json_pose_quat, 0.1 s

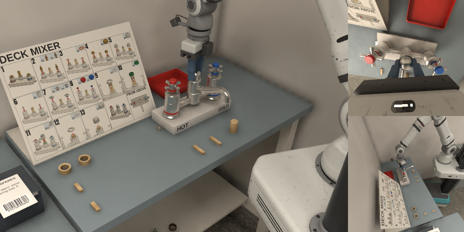R 550 207 145, 0 0 -100, 62 -78 0, 33. Camera -453 610 725, 78 -27 -57, -29 -95 4
{"arm": {"position": [0.550, 0.207, 0.145], "rotation": [0.002, -0.944, -0.330, 0.000], "gripper": 0.033}}

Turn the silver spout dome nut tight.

{"arm": {"position": [0.549, 0.206, 0.145], "rotation": [0.003, -0.995, -0.101, 0.004], "gripper": 0.027}}
